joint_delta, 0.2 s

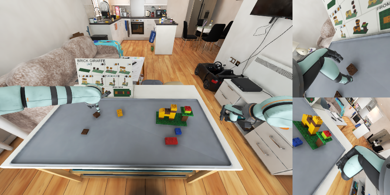R joints 63 109 -64 128 80 -47 61, 459 -361 158, 1 0 -100, 99 10 1, 0, tips 17 37 68, 14 40 104, 5 37 62. L joints 96 64 -99 95 88 -94 146, 589 316 85, 0 0 -100, -55 -84 0, 55, tips 13 -5 104, 18 -73 105, 3 -73 105. Torso joints 185. Base. Head 0 31. Camera 189 0 553, 73 0 -68, 0 -100 0

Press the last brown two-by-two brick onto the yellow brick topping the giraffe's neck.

R499498499499498500500500t500500500i500501501m500500500 L480498494478483523495500t500500500i500500500m500500500 B500500500
